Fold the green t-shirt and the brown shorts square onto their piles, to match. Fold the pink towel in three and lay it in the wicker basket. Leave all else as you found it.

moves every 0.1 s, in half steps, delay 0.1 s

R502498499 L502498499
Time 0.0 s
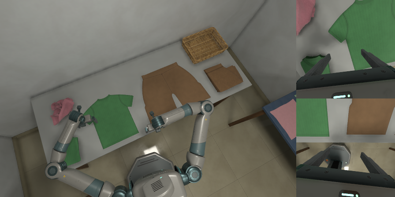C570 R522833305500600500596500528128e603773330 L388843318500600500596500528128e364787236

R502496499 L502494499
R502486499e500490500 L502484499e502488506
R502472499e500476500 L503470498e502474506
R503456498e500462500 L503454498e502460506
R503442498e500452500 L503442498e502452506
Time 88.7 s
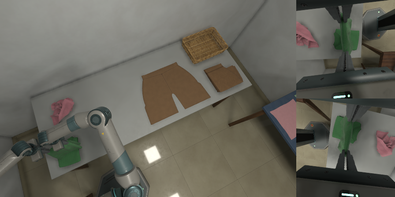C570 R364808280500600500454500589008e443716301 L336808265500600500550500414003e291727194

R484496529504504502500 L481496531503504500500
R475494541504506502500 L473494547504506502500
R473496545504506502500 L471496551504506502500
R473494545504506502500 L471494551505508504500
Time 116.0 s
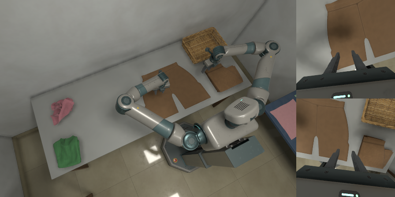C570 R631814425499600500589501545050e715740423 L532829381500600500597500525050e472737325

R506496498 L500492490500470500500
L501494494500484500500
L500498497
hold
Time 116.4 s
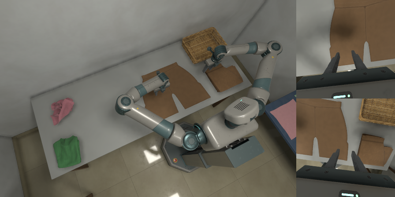C570 R632814425499600500591501542050e717739422 L532828379500600500591500542050e472736324

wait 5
R499496498
hold
hold
B501505500
B503517501
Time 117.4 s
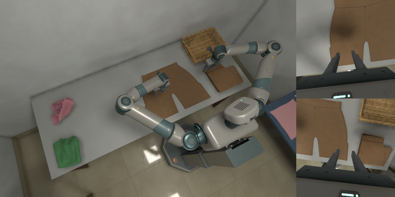C570 R632813425499600500591500542050e717739422 L532828379500600500591500541050e471736324

B505532501
B506541502
R487496492 B506541502
B505531502
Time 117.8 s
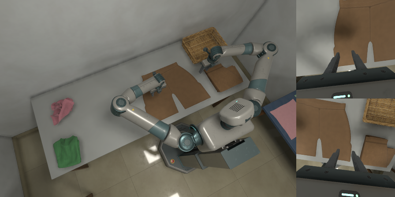C570 R618813421499600500591501542050e701738419 L518828375500600500591500542050e456736319

B503515501
hold
hold
hold
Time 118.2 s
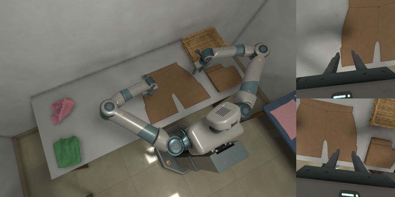C570 R612813420500600500591500542050e698739417 L512828373500600500591500542050e453736319

hold
hold
hold
hold
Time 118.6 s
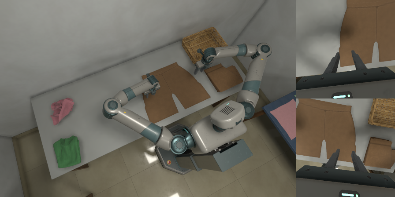C570 R612813420500600500591500542050e697739418 L512828373500600500591500542050e453736318

hold
hold
hold
hold
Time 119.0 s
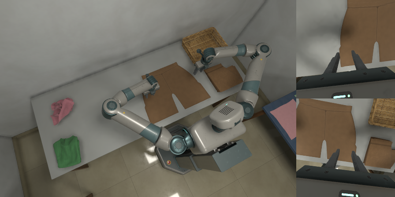C570 R612813420499600500591500542050e697739417 L513828374500600500591500542050e453736318

hold
R471514471 L494514529
R443528445500500500497 L488528561500500500496
R417542424 L482542587
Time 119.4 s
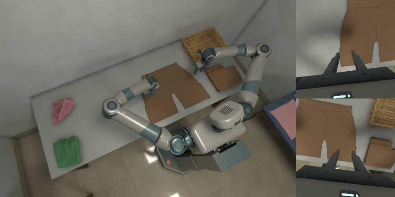C570 R610814418499600500591500542050e693739419 L512829376500600500591500542050e454738321

R409544420500500500497 L478546595
R410544418e382512532 L478546595e533532558
R413544415e379514527 L480544594503500500496e535534558
R413544415e371518520 L482542593e538532559
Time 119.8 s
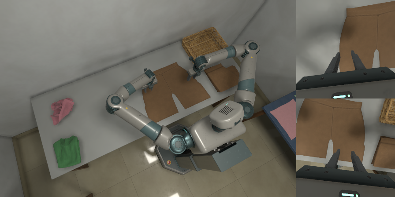C570 R595822405500600500591500542046e674741425 L509837392500600499591500542042e459743331

R414544417498500501497 L482542593
R412544418 L482544593
R412544418 L481544596503500500496
R412544418500502500500 L481544596
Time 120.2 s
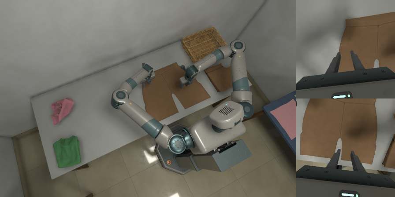C570 R582829393500600500591500542043e657744427 L506844406500600499591500542042e464748338

R412544418500502500497 L481544596
R412542418e371536480 L482544593501502502500e566552566
R412544418e375538472 L484544589e569550561
R418544419e383538469 L489538570e562544554
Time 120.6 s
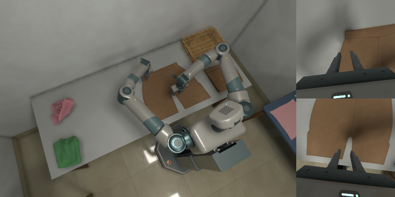C570 R567837379501600500591499541040e634750425 L502852423501600499591500542038e472756348

R424546417e391544463 L494532546503500500497e544538537
R430546418e399544460 L499528528e531530522
R433548415500500503497 L500526520
R431548417 L501528519
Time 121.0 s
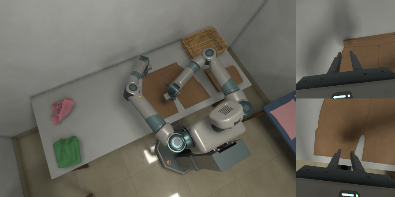C570 R551846364501600500591499541040e609758417 L501859433501600499591500541035e481763355

R432548418 L501526519
R431546419 L503528520
R432546418 L501528519
R432546418e415540431 L501526519
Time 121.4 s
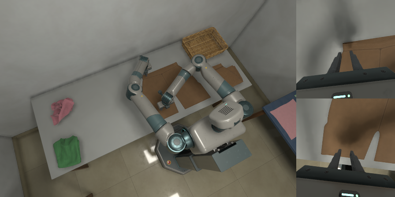C570 R539854350500600500591500541037e594767408 L501864437501600500591499541035e486768358

R432546418501500502497 L502526516
R432546418 L501524512
R435546421 L502522506
R449548438 L503522500
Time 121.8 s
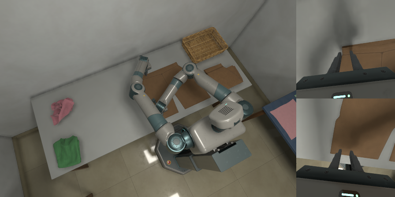C570 R527863336501600500591499541034e580774395 L500869440501600500591499541035e490772360

R465548459 L503522498
R475548473e490556470 L504522499
R483546480e499564476 L504520499
R489532485e503550483 L504514499
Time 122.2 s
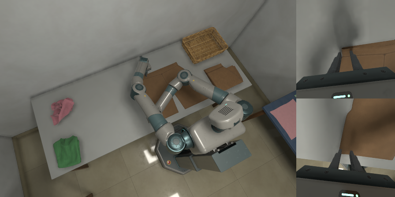C570 R520871329500600500591499541034e576782388 L500873440500600500591500541035e491775360

R495516494e504528492
hold
hold
hold
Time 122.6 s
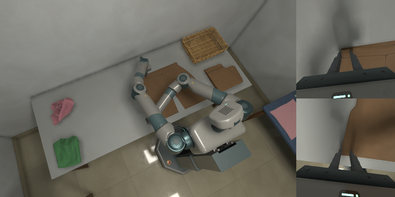C570 R519875328500600500591500541034e576786386 L501875440500600500591500541035e492776360

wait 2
R504498499
L503496498
hold
R503498500
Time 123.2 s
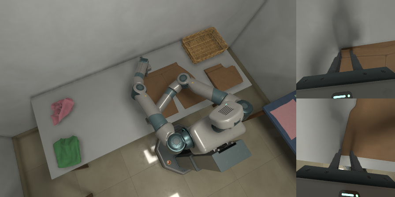C570 R520875328500600500591500541034e576786387 L501875440500600500591500541035e492776360

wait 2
R504508499 L506506501
R507516500 L508514501
R507518500 L508518501
R504512499 L506512501
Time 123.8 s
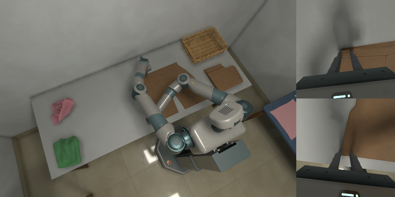C570 R520876328500600500591500541034e577787387 L501876440500600500591500541035e493777361

R503508498 L503508498
R503506498499500498493 L503506498500500500490
R506504501 L506504498500500500490
R510502503498500501495 L508502501498500501497
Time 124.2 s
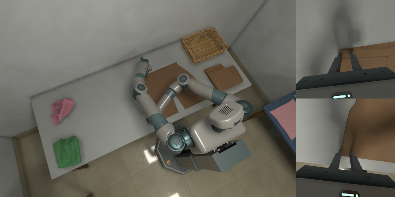C570 R520878328500600500591500541027e577788386 L501878440501600500591499541025e494778361

R510502503 L511502502
R512502503500498500495 L511502502501500502495
L511502502
R510504503500500500494 L510502500500500500494
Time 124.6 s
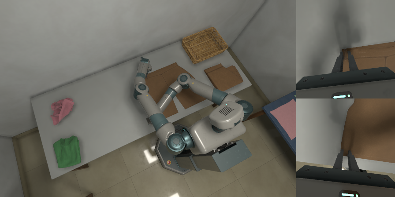C570 R521878329500600500591500542018e578788387 L503878441500600500591500541018e495778362

R512504503 L511502502
R514504505500500500493 L511504502500500500494
R514502505500500500493 L511502502500500500494
R510504503 L510504500
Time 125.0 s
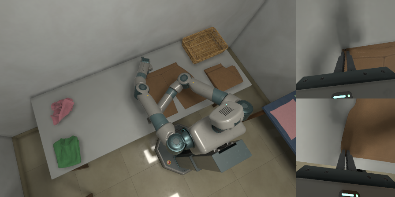C570 R523878329500600500591500542006e579788389 L504877441500600500591500541009e496779362

R508504501 L507504500
hold
hold
hold
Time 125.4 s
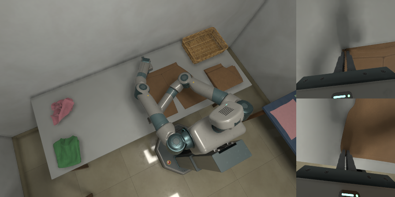C570 R523878329500600500591500542006e579788389 L504877442500600500591500541009e497779362

R508488501499500498500 L507496500
R510474503 L507486500
R512460503 L507476500
R516452505496500498495 L506468501501500502500e498478504
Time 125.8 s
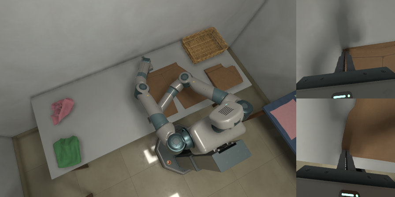C570 R524876330500600499591500542004e580787390 L505877442500600500591500541006e497778363

R530438510493500498500e523464538 L508462501502500503500
R545426517489500498500e539460553 L512460503504500505500
R555414524486500498500e551454562 L516458505505500506500
R559412526486500498500 L518458507506498508500
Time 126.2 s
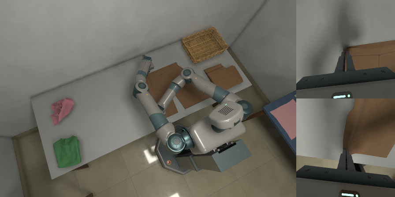C570 R529865332501600495591501541002e583782395 L506871442498600501591501541006e495773363

R559410526485500496500 L519458506508498507500
R561414525485500496500 L518460504505500506500
R563424525486500498500 L519464506505500506500
R567434527486500498500 L522470506503500508500
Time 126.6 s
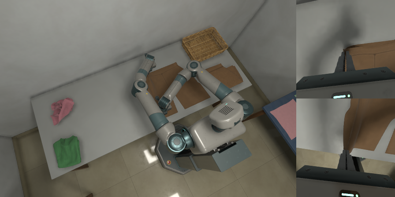C570 R540849337502599486591504541002e596773408 L509863444494600505591504542006e493767363

R569444529487500499500 L523474508503500508500
R569446529487500499500 L523476508503500508500
R569448529487500499500 L520478507503500508500
R569448529487500499500 L520478507503500508500
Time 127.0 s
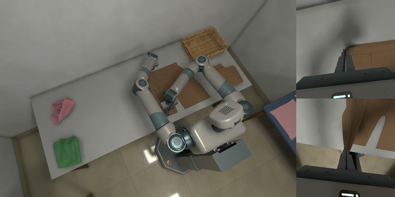C570 R550840342502598479591507541002e606770415 L512860445490599506591507542006e495764364

R569448529486500498500 L520476507504500509500
R565450527487500499500 L522478506503500508500
R547464517 L515484504502500506500
hold
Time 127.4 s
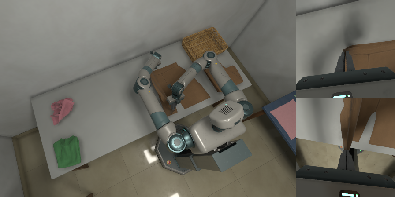C570 R562831347502596471591510540002e624767422 L516856447485599508590510542006e498761366

L502496499
R499498498499500498500
hold
hold
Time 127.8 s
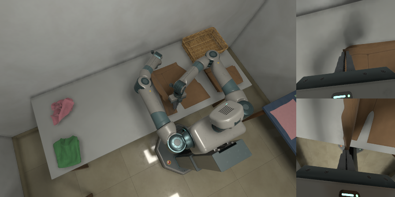C570 R563831348502596470591510540002e625767423 L516856447485598508590511542006e498761366

hold
hold
hold
R499500496
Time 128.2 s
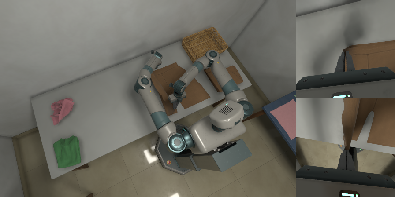C570 R563831348502595470591510540002e625767423 L516856447485598508590511542006e498761366

L498498497
hold
L500498497
hold
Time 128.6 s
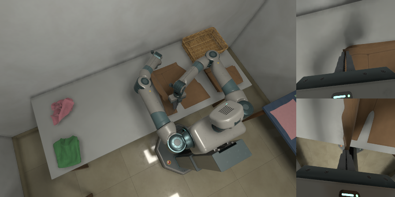C570 R563831348502595470591510540002e625767423 L516856447485599508590511542006e498761366

hold
hold
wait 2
B500497500
B500487500
